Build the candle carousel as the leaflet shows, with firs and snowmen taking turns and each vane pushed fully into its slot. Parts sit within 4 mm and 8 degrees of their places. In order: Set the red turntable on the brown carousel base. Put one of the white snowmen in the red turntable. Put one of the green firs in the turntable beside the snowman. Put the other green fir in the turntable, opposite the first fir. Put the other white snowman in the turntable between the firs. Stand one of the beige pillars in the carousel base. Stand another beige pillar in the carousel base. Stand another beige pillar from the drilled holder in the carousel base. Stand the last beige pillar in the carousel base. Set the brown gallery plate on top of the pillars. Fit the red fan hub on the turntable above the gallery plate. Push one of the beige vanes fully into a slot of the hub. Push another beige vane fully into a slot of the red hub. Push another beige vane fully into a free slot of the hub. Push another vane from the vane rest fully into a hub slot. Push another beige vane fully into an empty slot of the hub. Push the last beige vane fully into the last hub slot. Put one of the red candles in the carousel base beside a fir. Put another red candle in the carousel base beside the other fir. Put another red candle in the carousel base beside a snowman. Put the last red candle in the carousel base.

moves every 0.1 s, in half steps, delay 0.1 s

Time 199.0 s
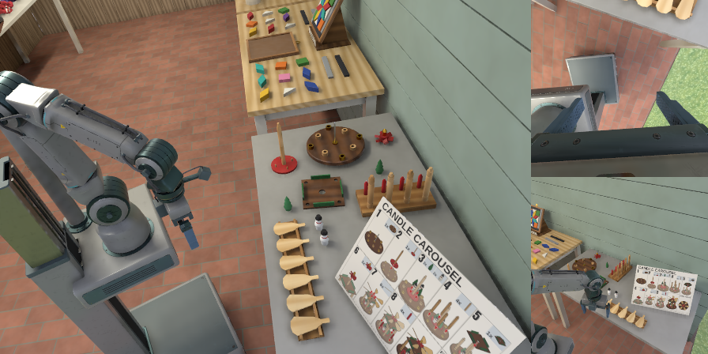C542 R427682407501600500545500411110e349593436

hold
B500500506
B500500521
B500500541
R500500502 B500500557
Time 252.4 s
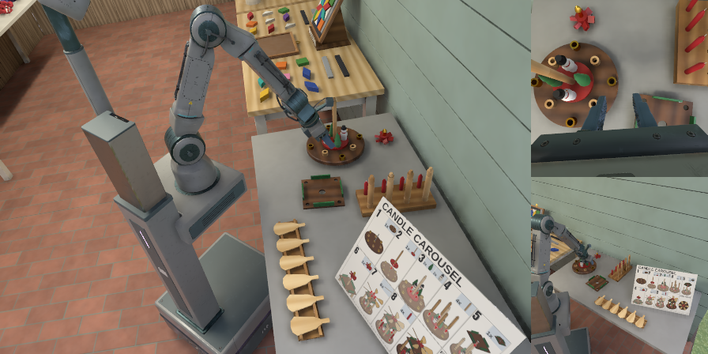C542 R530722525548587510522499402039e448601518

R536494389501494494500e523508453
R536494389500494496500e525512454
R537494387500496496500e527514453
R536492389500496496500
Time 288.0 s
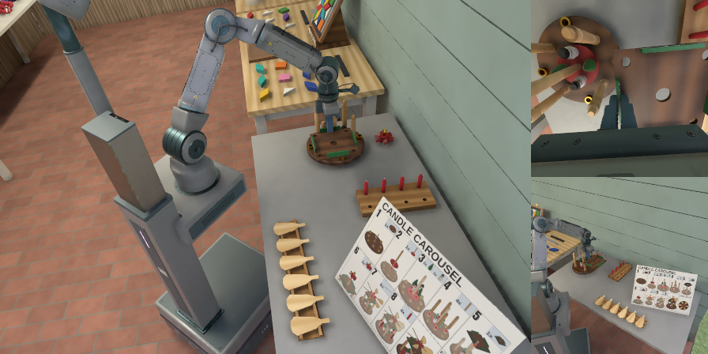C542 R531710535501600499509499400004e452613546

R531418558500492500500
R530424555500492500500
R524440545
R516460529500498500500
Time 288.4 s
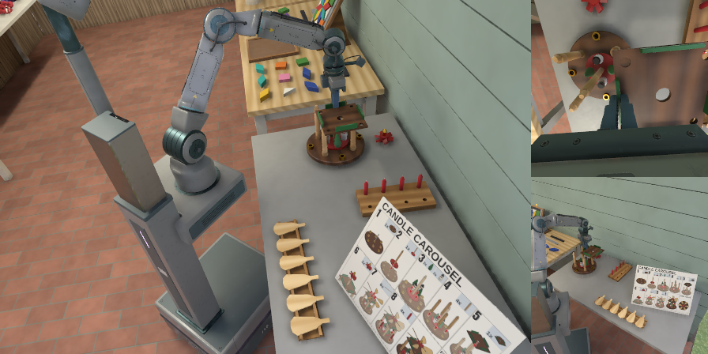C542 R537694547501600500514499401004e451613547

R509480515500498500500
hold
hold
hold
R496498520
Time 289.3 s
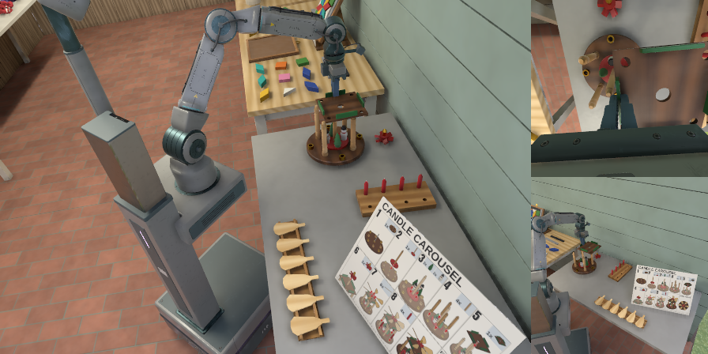C542 R538690558501600500515500401004e451615550

R485502588
R491512560
R495524535
R498546514
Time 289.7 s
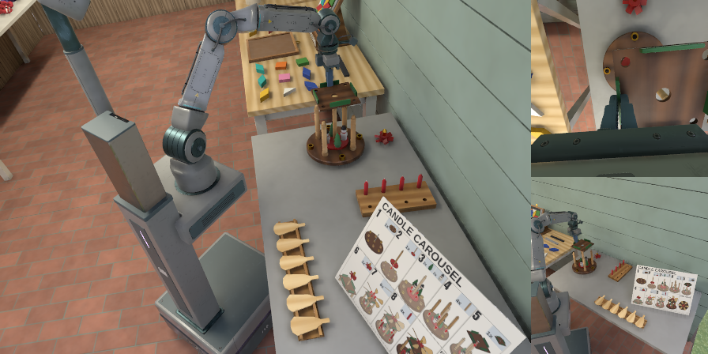C542 R535691576501600500515499401004e449618557

R498562504
R498562499
R501546498
R501526498
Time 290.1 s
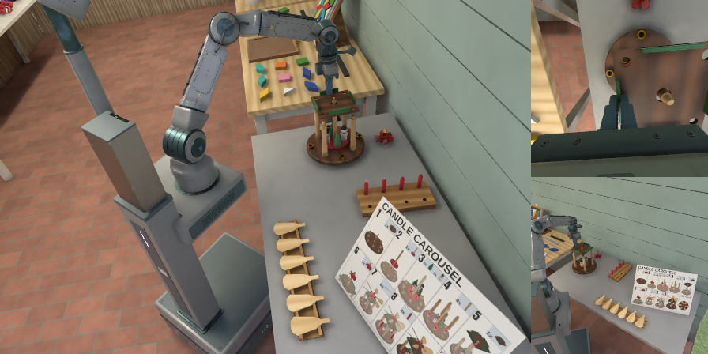C542 R535702578501600500515500401004e451621560

hold
hold
hold
hold
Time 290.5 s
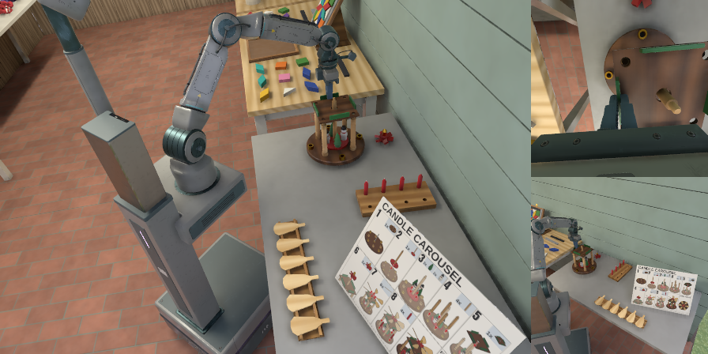C542 R535706577501600500515500401004e451622561

R500508500
R500516500
R500522500
R500518500
R498512499
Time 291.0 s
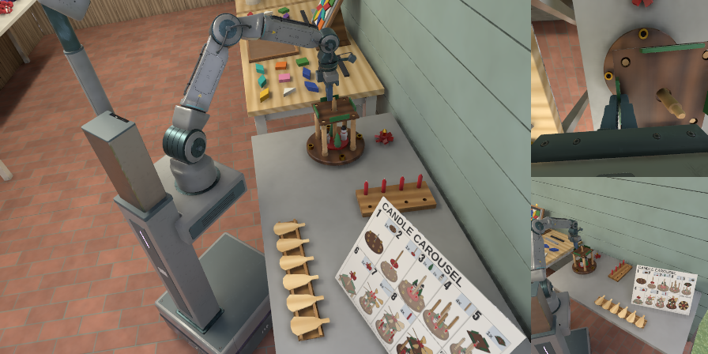C542 R535709577501600500515500401004e452623561

hold
hold
hold
R500502500500500500522
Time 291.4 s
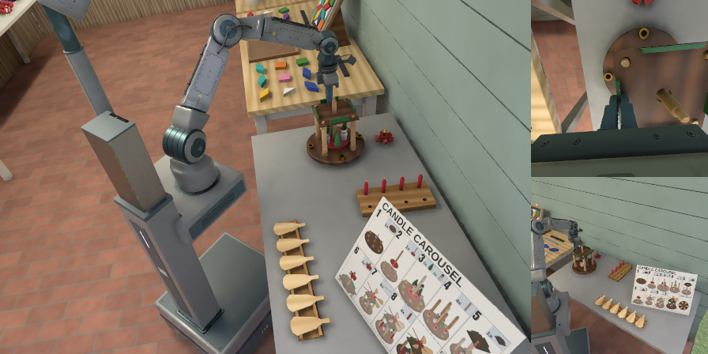C542 R535710577501600500515500401004e452623561

hold
hold
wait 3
R500482500
R502464501e493494497
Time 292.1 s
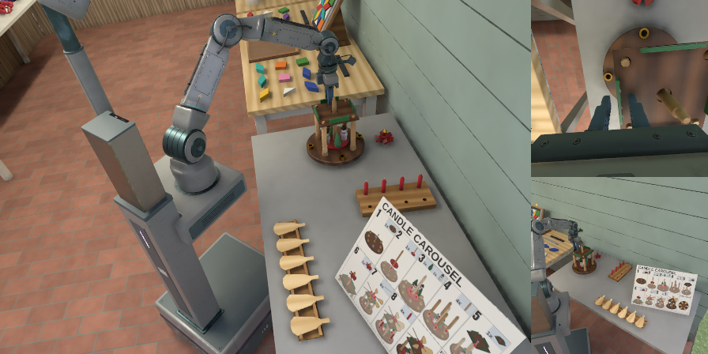C542 R535710577501600500515500401026e452623561

R518456499501494498500e502496495
R537462496500486496500e517504492
R563476491501474492500e537514486
R579488489502466490500e549524482
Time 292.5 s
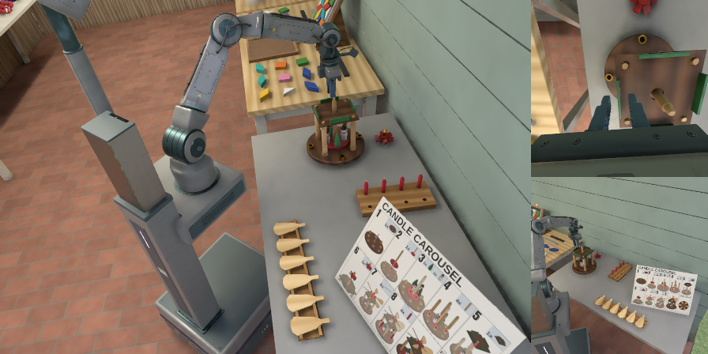C542 R538703577503600500519499402026e453623560

R587502486505464489500e557530479
R583512484505464489516
R579524480507464488500
R574534480507462488500
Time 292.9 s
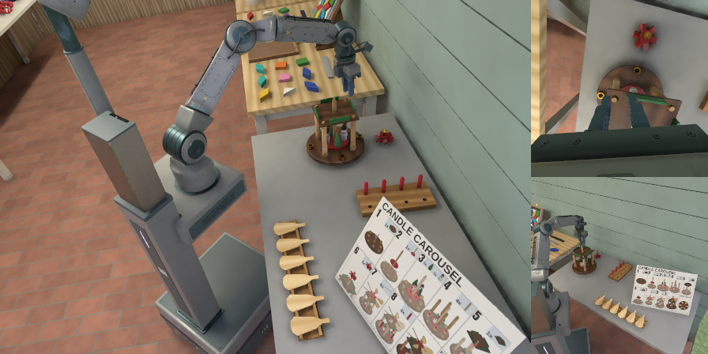C542 R555702575509600503543499410034e464629556

R569548478507462488500
R565558476507462490500
R560566474509464491500
R559570471510464491500
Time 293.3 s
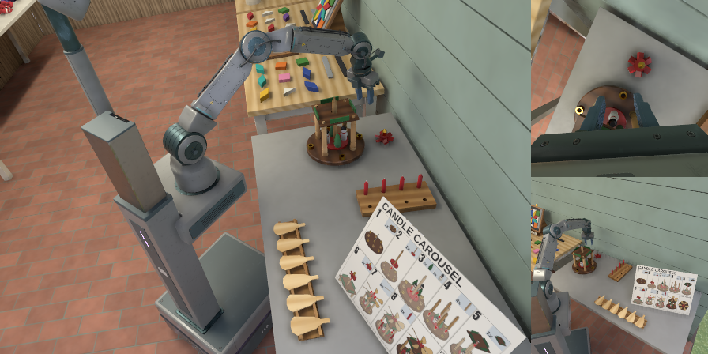C542 R569712570514598511566499424042e475636550

R555574470510464491500
R552574472510464491500
R540560478508472492500
R527542483507480494500
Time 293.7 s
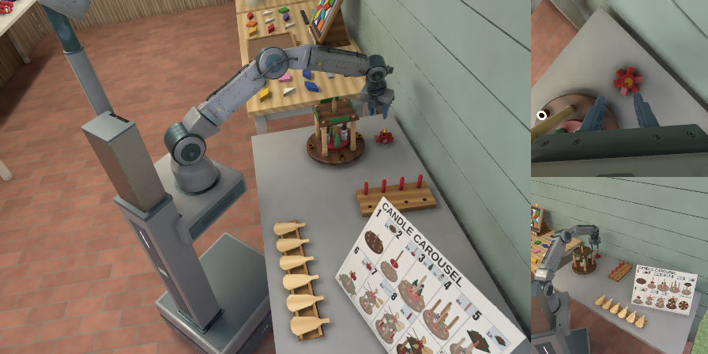C542 R581727564515596521583499444042e487647541

R514520493503490497500
hold
hold
hold
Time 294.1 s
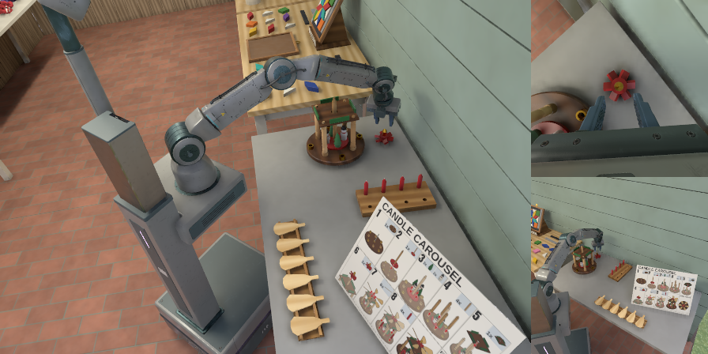C542 R585732562515596525588499452042e491652537

hold
hold
R502520505
R506540511
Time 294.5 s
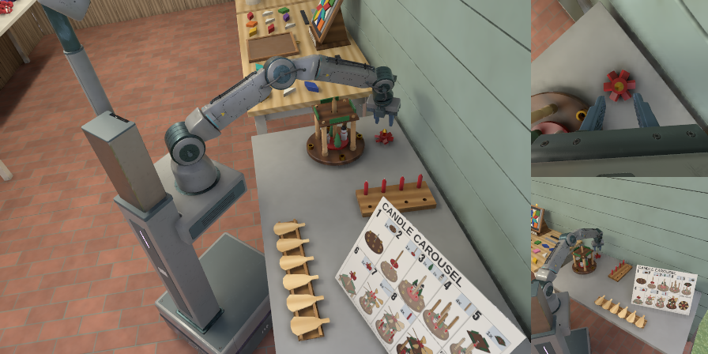C542 R584732562515596525588499452042e491652537

R508556517
R508556517
R507550514
R507542510
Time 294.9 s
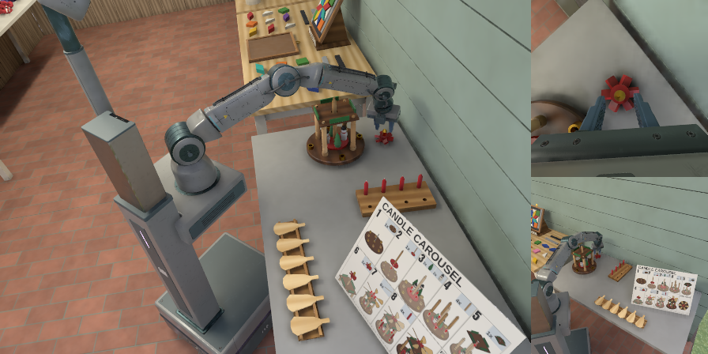C542 R586743565515596525588499452042e494659538

R504524506
hold
hold
hold
R500500500500500500460
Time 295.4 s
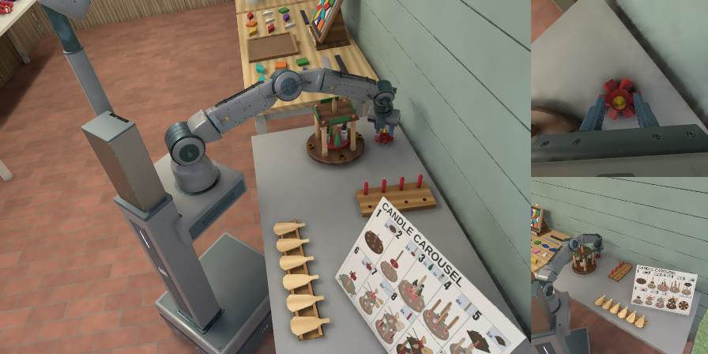C542 R587748566515596525588499452042e495664539

R500500500500500500460
R500498500500500500472
hold
R500496500e498500505
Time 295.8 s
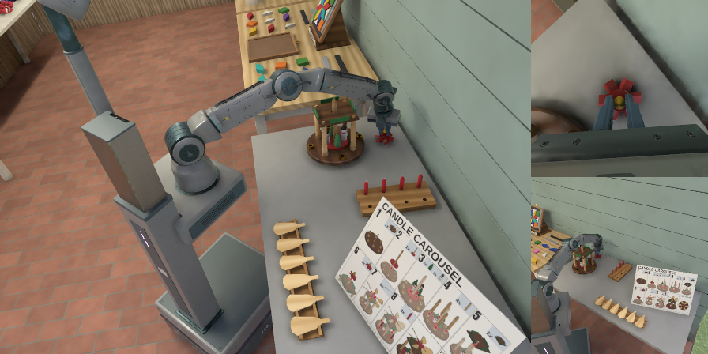C542 R587748566515596525588499452017e495664539

R498480499e495490507
R496458498
R492426499500504500500
R483404499500508500500
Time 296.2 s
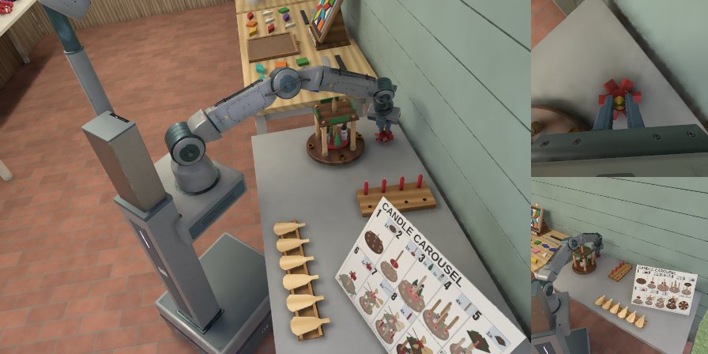C542 R586744566515596525587499452017e494662539

R476392500500510500500
R470392498500512500500
R467396496500514500500
R460398496499516502500
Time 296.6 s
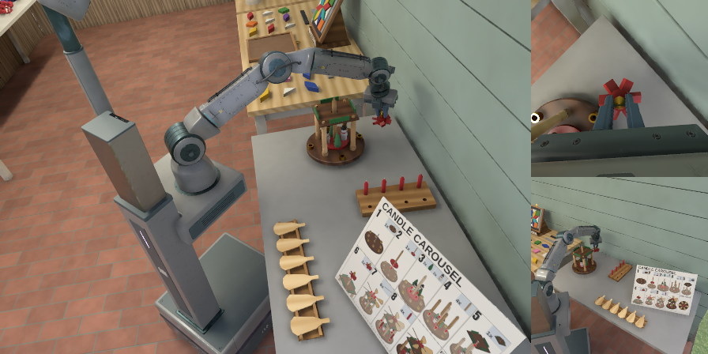C542 R582723566518595524584499446017e487646540

R452400494499516502500e441424511
R443406495499516502500e433424512
R431414493500516500500
R422424489500518500500
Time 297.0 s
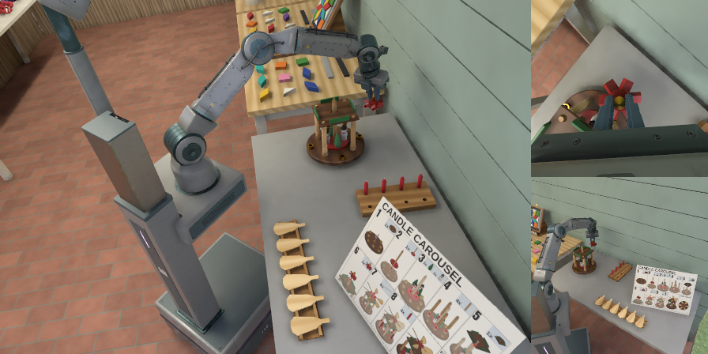C542 R573702565520595522577499436017e475629542

R412436487500518500500
R405448488499516502500
R400462489499514502500
R403470488499514502500
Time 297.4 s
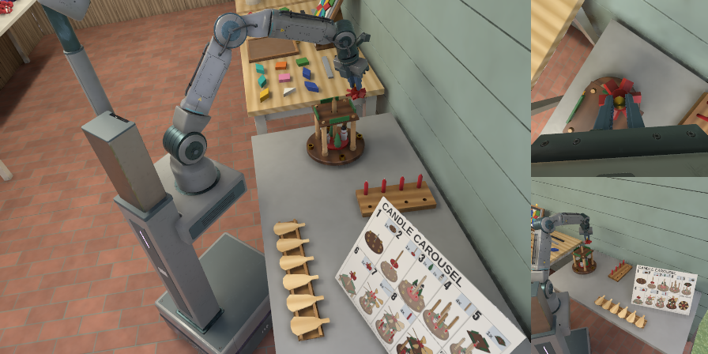C542 R555689563523595520569499427017e456613541

R422480489499512502500
R446488494499508502500
R473498497
R492500499
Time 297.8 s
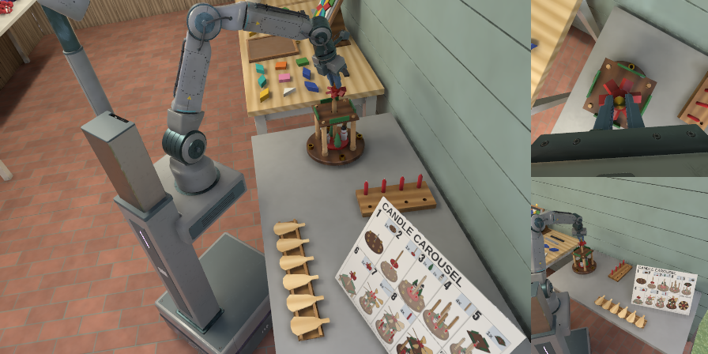C542 R539684561524595518562499422017e441603536

hold
hold
R502512501
R501522503
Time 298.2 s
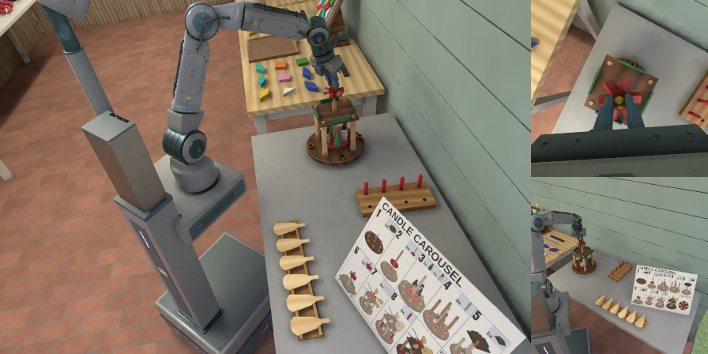C542 R538684560524595518562499421017e440603536

R501528503
R500524500
R500522500
R500520500
